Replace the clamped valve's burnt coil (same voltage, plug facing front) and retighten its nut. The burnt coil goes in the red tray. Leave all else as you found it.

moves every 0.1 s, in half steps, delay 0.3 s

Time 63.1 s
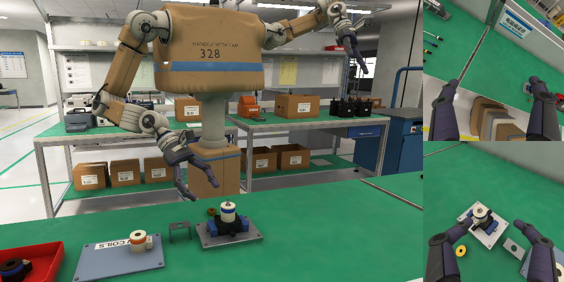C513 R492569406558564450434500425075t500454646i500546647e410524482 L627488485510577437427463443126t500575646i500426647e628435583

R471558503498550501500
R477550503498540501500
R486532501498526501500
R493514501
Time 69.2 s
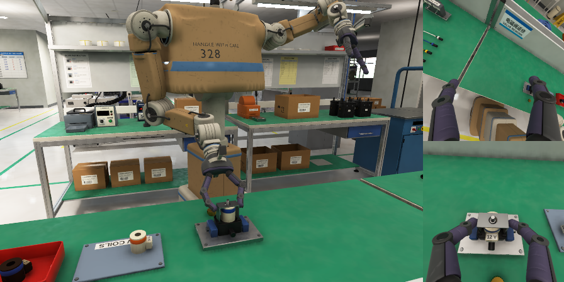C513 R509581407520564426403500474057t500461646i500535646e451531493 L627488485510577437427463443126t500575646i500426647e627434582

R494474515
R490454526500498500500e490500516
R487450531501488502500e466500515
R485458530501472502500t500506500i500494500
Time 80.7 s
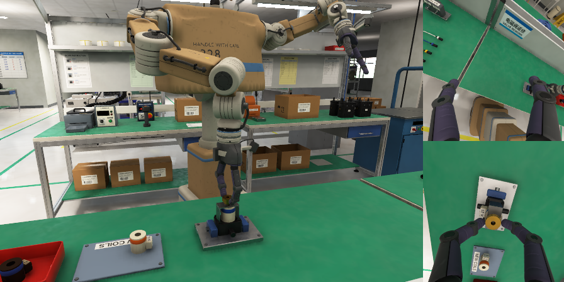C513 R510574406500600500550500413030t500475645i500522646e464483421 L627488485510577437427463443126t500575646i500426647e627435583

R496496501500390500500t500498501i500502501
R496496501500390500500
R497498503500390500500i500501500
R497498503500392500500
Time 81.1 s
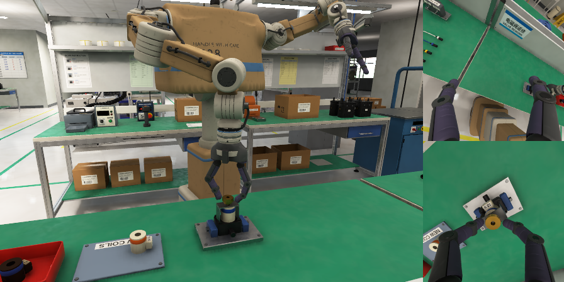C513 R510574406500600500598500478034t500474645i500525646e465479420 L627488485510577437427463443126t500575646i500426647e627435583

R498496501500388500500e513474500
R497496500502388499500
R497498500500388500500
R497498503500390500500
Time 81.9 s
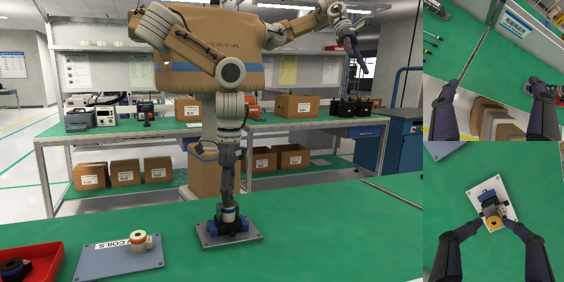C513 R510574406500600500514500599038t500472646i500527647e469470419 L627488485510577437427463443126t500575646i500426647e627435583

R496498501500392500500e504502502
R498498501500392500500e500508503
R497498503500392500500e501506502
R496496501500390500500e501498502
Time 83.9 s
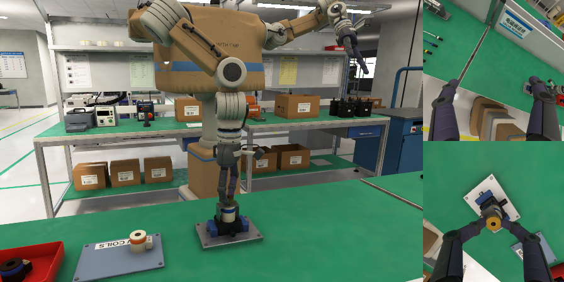C513 R510574406500600500456500410023t500480645i500519646e472466420 L627488485510577437427463443126t500575646i500426647e627435583

R497496503500612500500
R497498503500612500500i500477491
R498498501500610500500t500516494i500478491
R497498503500612500500t500515494
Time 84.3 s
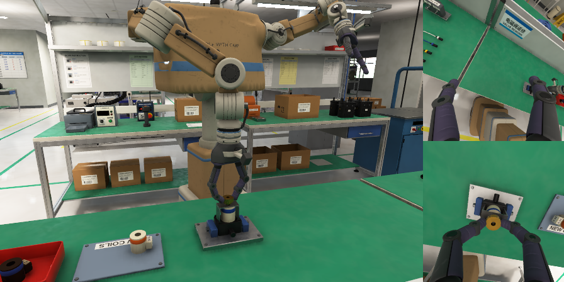C513 R510574406500600500405500467023t500480646i500519646e468470419 L627488485510577437427463443126t500575646i500426647e627435583

R497496503500608500500t500514495i500479492
R498496501500610500500i500480492
R498498501500610500500t500513495i500481492
R498498501499612498500i500481493
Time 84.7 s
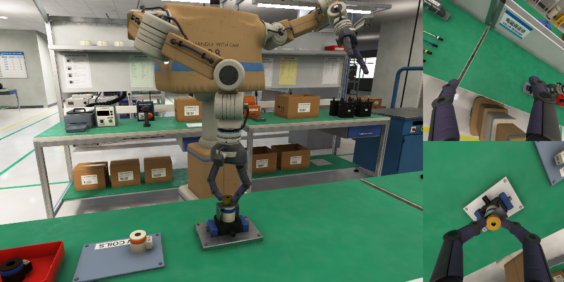C513 R510574406500600500412500548023t500480646i500520646e466476419 L627488485510577437427463443126t500575646i500426647e628435583

R498496501499612498500t500512496
R498496501500610500500
R498498501500610500500
R498498501500610500500e503506503
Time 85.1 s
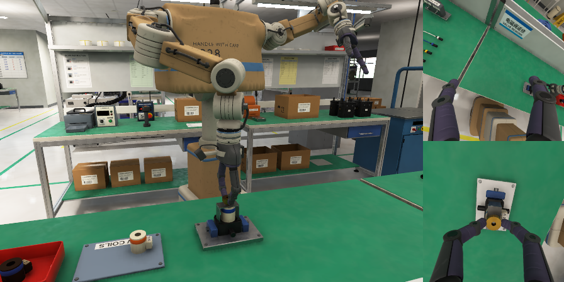C513 R510574406500600500477500597023t500480646i500520646e465480420 L627488485510577437427463443126t500575646i500426647e628435583

R498498501500612500500e506498501
R498496501500610500500i500482494e506498501
R498496501500610500500i500483494
R497498500499612498500t500512496e504500499
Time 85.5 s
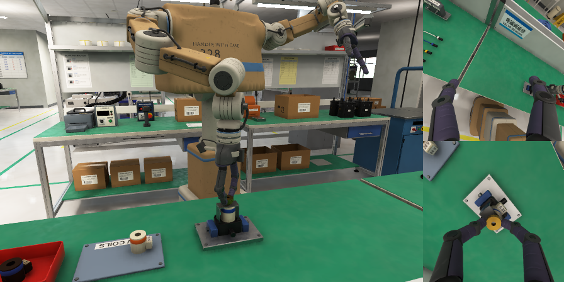C513 R510574406500600500557500582023t500480646i500520646e464484421 L627488485510577437427463443126t500575646i500426647e627435583

R497498500499610498500t500511496i500484494e503494497
R497498500500612500500
R497498500500612500500e507500502
R497498500500612500500e507494499
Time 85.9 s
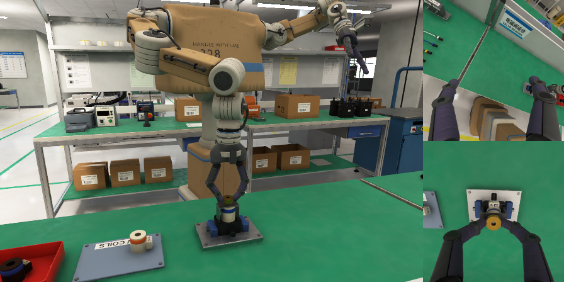C513 R510574406500600500599500514023t500480646i500520646e464484421 L627488485510577437427463443126t500575646i500426647e627435583

R497496500500610500500
R497496500500610500500i500484494e504500502
R496498501500610500500t500512496i500483494
R496498501498604501500t500509497i500487496
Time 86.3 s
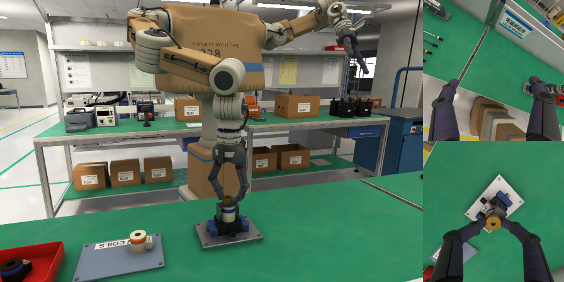C513 R510574406500600500576500436023t500479646i500520646e464484421 L627488485510577437427463443126t500575646i500426647e627435583

R496496501498564501500t500503499i500496499
R496494501500512500500t500499500i500501500
R496496501499454498500t500497500i500503500
R496496501499412498500t500495500i500505500e504480492
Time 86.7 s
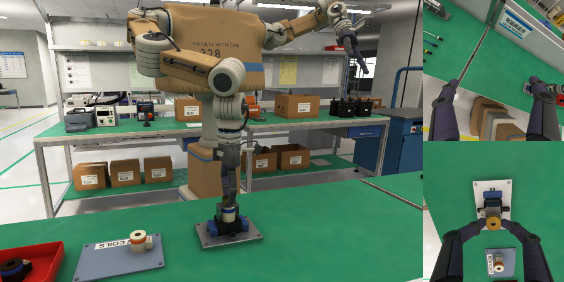C513 R510574406500600500511500401024t500479646i500520646e464485422 L627488485510577437427463443126t500575646i500426647e627435583

R498496501500394500500t500494500i500506500
R498498501500388500500t500496500
R497498503502390499500
R497496503500392500500i500501500
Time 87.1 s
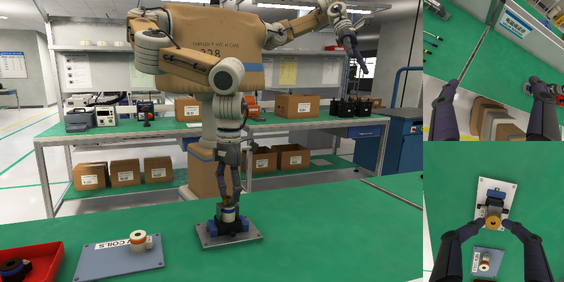C513 R510574406500600499550500413032t500475646i500524647e463484421 L627488485510577437427463443126t500575646i500426647e627435583

R497496503500390500500t500501500
R498498501500388500500e516476497
R496498501500390500500
R496496501500390500500
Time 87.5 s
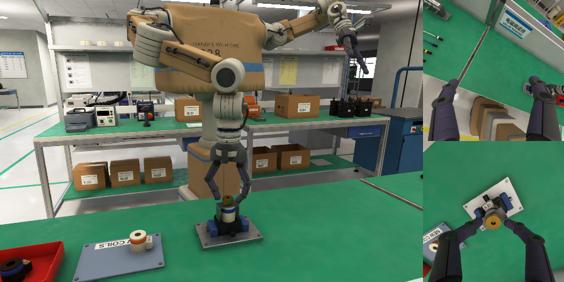C513 R510574406500600500598500478039t500472646i500527647e464480420 L627488485510577437427463443126t500575646i500426647e627435583

R497496503500390500500
R498498501500390500500
R496498501500390500500
R496496501500392500500e520474502
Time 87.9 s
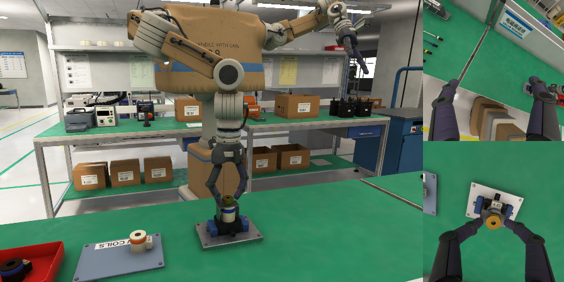C513 R510574406500600500582500557038t500473646i500527647e466475419 L627488485510577437427463443126t500575646i500426647e627435583

R497496500500390500500
R498498501500390500500e514488504
R497498503500392500500e504500502
R497498503500390500500e504504502
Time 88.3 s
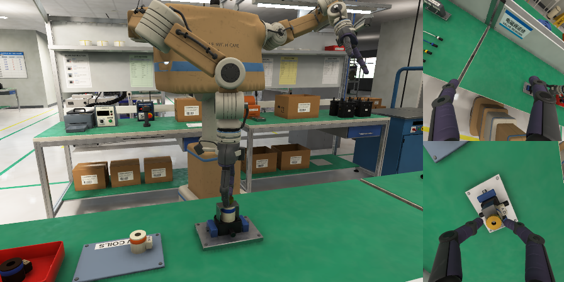C513 R510574406500600500513500599038t500473646i500527647e469470419 L627488485510577437427463443126t500575646i500426647e627435583

R496498501500390500500e500502503
R497498500500390500500e505500503
R498496501500392500500e503500503
R498496501500390500500e500502503
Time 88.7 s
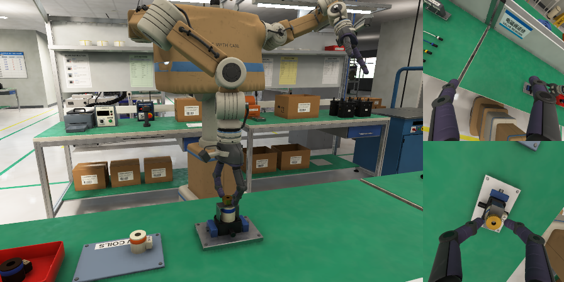C513 R510574406500600500435500576038t500473646i500527647e470468419 L627488485510577437427463443126t500575646i500426647e627435583

R497498503500392500500e501504502
R496498501500388500500
R496498501502390499500e501500502
R498496501502392499500t500505500i500495500
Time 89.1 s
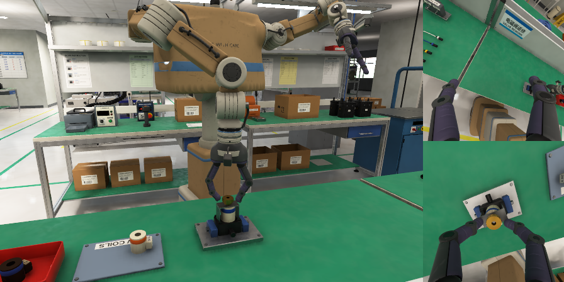C513 R510574406499600500400499505038t500473646i500527647e470468419 L627488485510577437427463443126t500575646i500426647e627435583

R497498503500388500500e511490504
R498498501499396498500t500505500i500495500
R496498501500436500500t500504500i500495500
Rt500508498i500489497
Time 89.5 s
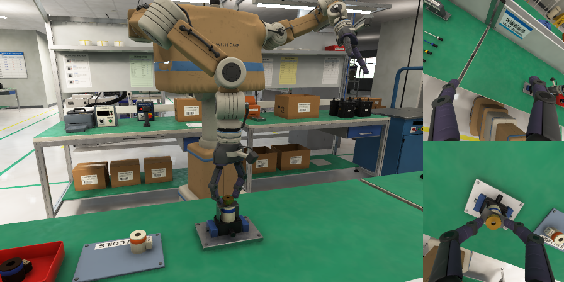C513 R510574406500600500429500429033t500475646i500525647e470468419 L627488485510577437427463443126t500575646i500426647e627435583

Rt500518493i500476490
Rt500523489i500468484
Rt500519492i500473488
Ri500475490
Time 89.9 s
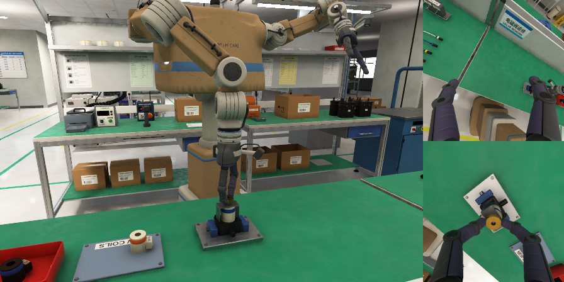C513 R510574406500600500462500408023t500480646i500520646e472465420 L627488485510577437427463443126t500575646i500426647e627435583

R497498500500524500500t500517493i500476490
R497498500500566500500t500517494i500477491
R497498500499596498500t500516494
R497498500499608498500i500478491
R496498501500610500500
R496498501500612500500t500515494i500479492
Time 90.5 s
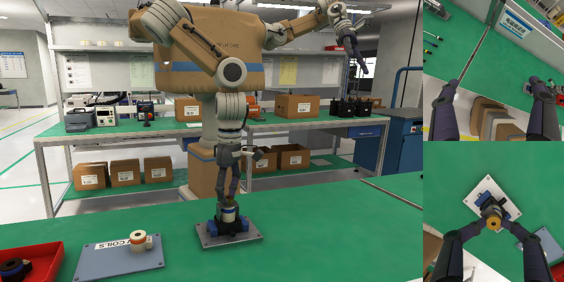C513 R510574406499600500442500418023t500480646i500520646e471467420 L627488485510577437427463443126t500575646i500426647e627435583

R498498501500612500500
R498498501500612500500
R497498503500610500500t500515495
R497498503500608500500
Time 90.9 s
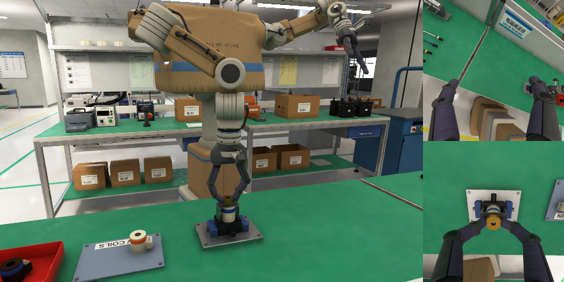C513 R510574406500600500401500487023t500480646i500520646e468472419 L627488485510577437427463443126t500575646i500426647e627435583

R498498501500610500500
R498498501500612500500
R497498503500612500500t500513495i500480493
R498498501500610500500t500512495i500482493
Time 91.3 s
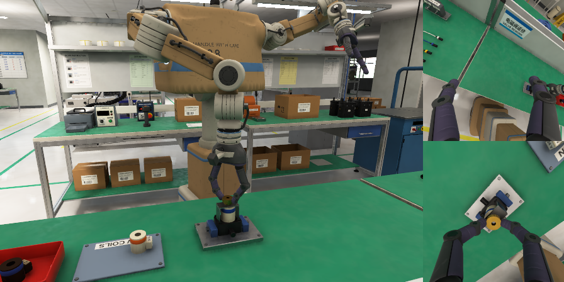C513 R510574406500600500423500564023t500480646i500520646e466477419 L627488485510577437427463443126t500575646i500426647e627435583

R498498501500610500500t500512496i500483494
R498498501498612501500t500511496
R498498501498612501500e502508506
R498498501499612498500e500500500
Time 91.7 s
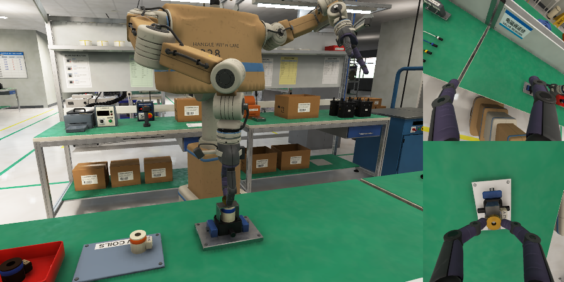C513 R510574406500600501497499600023t500480646i500520646e465482420 L627488485510577437427463443126t500575646i500426647e627435583

R498498501499612498500
R498498501500612500500e504500502
R498500501500612500500
R498498501500610500500e504500502
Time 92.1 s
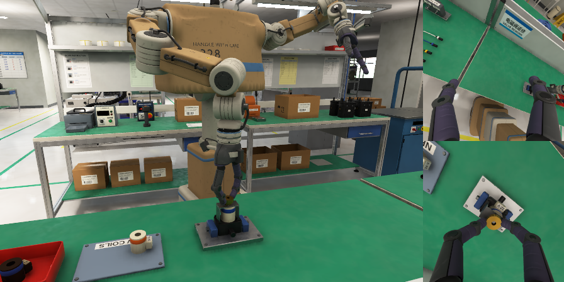C513 R510574406500600500572500569023t500480646i500520646e464484421 L627488485510577437427463443126t500575646i500426647e627435583

R497498500499610498500e504494499
R497498500499610498500t500513495i500482493
R497498500500610500500e504500502
R497500500500610500500e507494499
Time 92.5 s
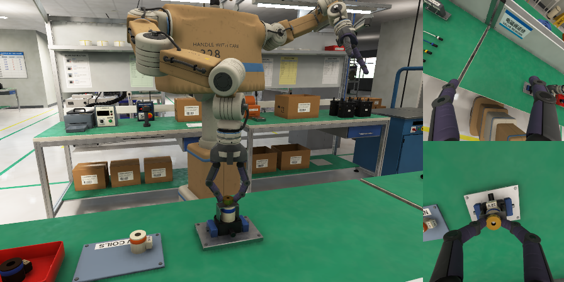C513 R510574406500600500600500492023t500480646i500520646e464485421 L627488485510577437427463443126t500575646i500426647e627435583

R497498500500612500500t500514495i500482493
R497498500500612500500t500515495i500481493
R497498500500586500500t500508498i500490497
Rt500500499i500500501
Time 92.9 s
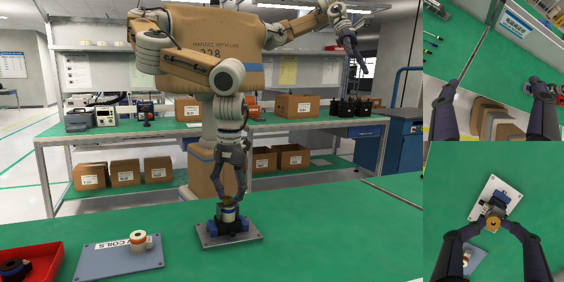C513 R510574406500600500562500421023t500480646i500519646e464484421 L627488485510577437427463443126t500575646i500426647e627435583

R496496501499482498500t500498500i500502500
R496496501499430498500t500496500i500504500e502484493
R497498503500400500500t500495500i500506500
R498496501500390500500t500495500i500506500
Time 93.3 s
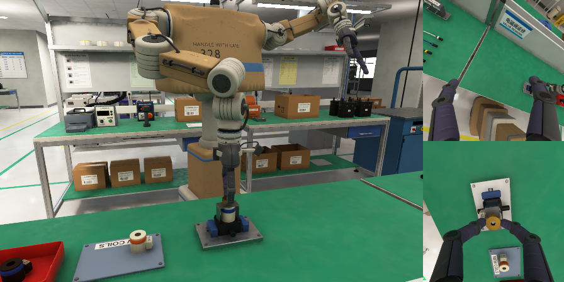C513 R510574406500600501508501400025t500479646i500520646e464486422 L627488485510577437427463443126t500575646i500426647e627435583

R497496503500388500500t500497500i500504500
R497498503500388500500t500499500
R497498503500390500500
R497496503500390500500e512476496
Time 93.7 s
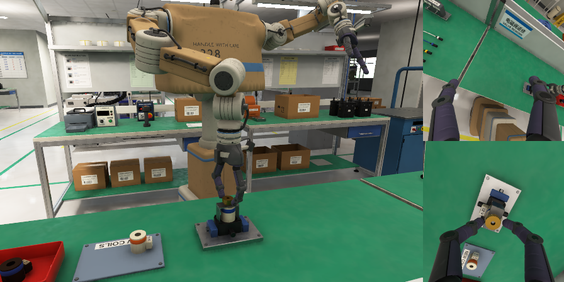C513 R510574406500600500566500425035t500473646i500525646e464483421 L627488485510577437427463443126t500575646i500426647e627435583

R497496500500392500500
R497498500500390500500
R497498503500390500500
R497496503500388500500
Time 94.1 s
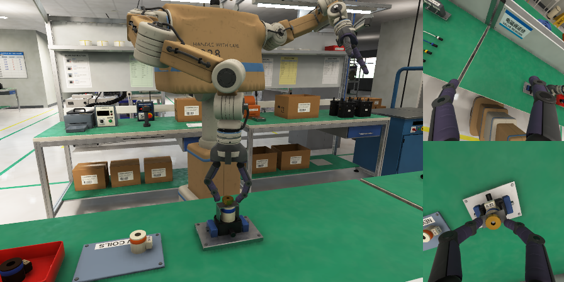C513 R510574406500600500600500499038t500472646i500527646e465479420 L627488485510577437427463443126t500575646i500426647e627435583

R496496501500390500500e516474500
R497498500500390500500
R498498501500390500500
R497498503500390500500
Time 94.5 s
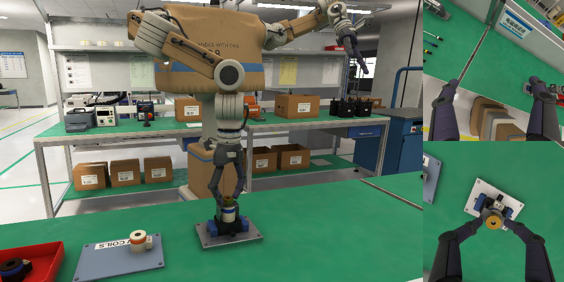C513 R510574406500600500569500573038t500472646i500527646e467474419 L627488485510577437427463443126t500575646i500426647e627435583

R496496501500390500500
R497496500500390500500e507496502
R498498501500390500500e500504503
R497498503500390500500e498508501
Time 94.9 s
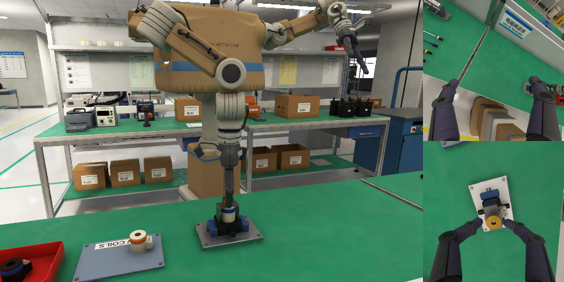C513 R510574406500600500492500600038t500472646i500527646e470469419 L627488485510577437427463443126t500575646i500426647e627435583

R497496503500388500500
R496498501500392500500e504498502
R498498501500392500500e500504503
R497498500500390500500e501506502
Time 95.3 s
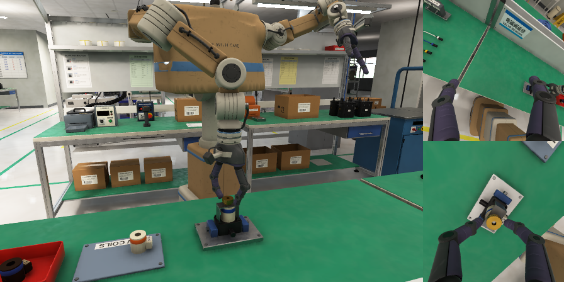C513 R510574406500600500421500561038t500472646i500527646e470469419 L627488485510577437427463443126t500575646i500426647e627435583

R497498500500388500500e504504502
R497498503500388500500e504500502
R497496503500390500500t500505500i500496500
R498498501500390500500e511492504
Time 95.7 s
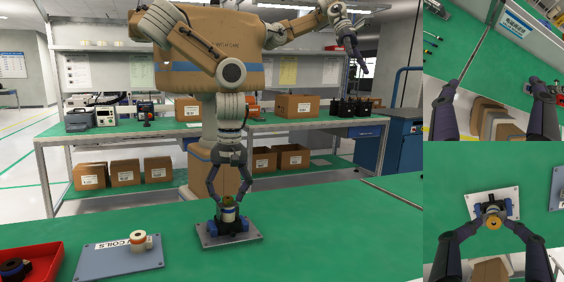C513 R510574406500600500401500484038t500472646i500527646e470469419 L627488485510577437427463443126t500575646i500426647e627435583

R498498501502416499500t500505500i500496500
R496498501502460499500t500505500i500496500
Ri500496500
Rt500504499i500496499
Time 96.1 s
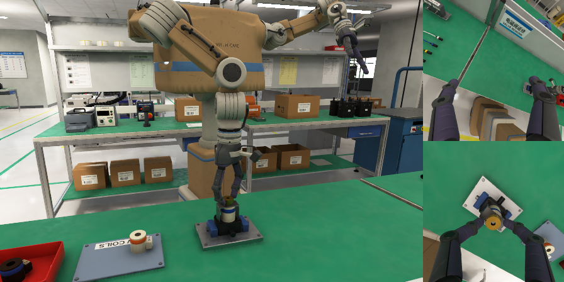C513 R510574406500600499446499416033t500475646i500525646e471467419 L627488485510577437427463443126t500575646i500426647e627435583

Rt500512495i500484494
R496498501500524500500t500519492i500474489
R496498501500566500500t500519492i500474489
R496498501500596500500t500520492i500473488
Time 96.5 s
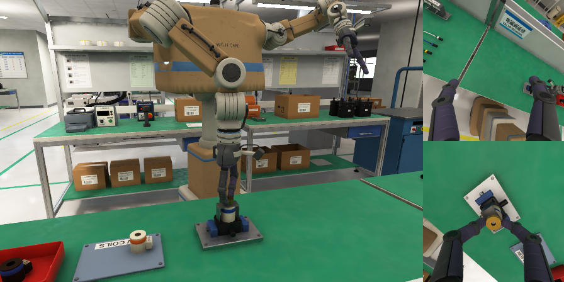C513 R510574406500600500462500408026t500479646i500521646e471467419 L627488485510577437427463443126t500575646i500426647e627435583

R496498501498608501500
R496498501500612500500i500474489
R496498501500610500500t500519492
R497498503500612500500
